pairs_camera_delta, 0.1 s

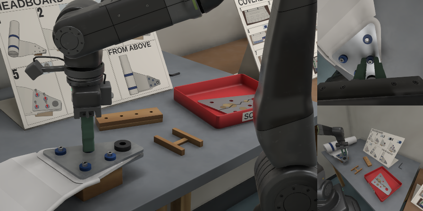R -131 67 980, -1 91 40, -17 -40 90, 17. Base. Camera 530, 1 -92 -40

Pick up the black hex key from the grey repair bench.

position x=+2 y=-6 z=+0 rotation rx=+0.0 ry=-0.9 rz=-0.4 grip=+6
